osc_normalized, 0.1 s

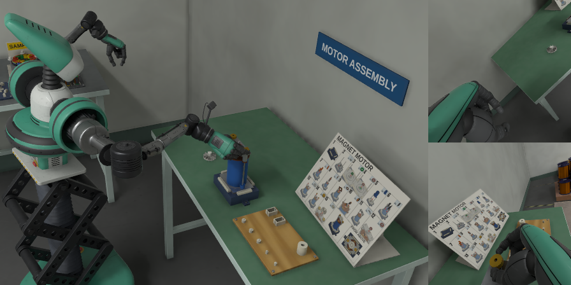R 510 -555 232, 82 -18 -54, -21 -98 1, 13, tips 12 28 124, 16 67 126, 6 45 62, -10 43 56, -22 42 51. L 410 184 338, -1 0 -100, -91 42 1, 8, tips 15 -31 124, 15 -63 126, 7 -44 74, -10 -40 66, -22 -39 59. Base. Camera -488 -1546 1161, 55 64 -54, 77 -63 3

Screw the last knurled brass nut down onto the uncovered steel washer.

[0.000, 0.000, 0.000, 0.000, 0.000, 0.000, 0.59, 0.007, -0.022, 0.003, 0.001, 0.011, 0.000, 0.000, -0.003, 0.019, 0.002, -0.002, 0.008, -0.002, -0.006, 0.007, 0.000, 0.000, 0.000, 0.000, 0.000, 0.000, 0.85, 0.000, 0.000, 0.000, 0.000, 0.000, 0.000, 0.000, 0.000, 0.000, 0.000, 0.000, 0.000, 0.000, 0.000, 0.000, 0.000, 0.000, 0.000]
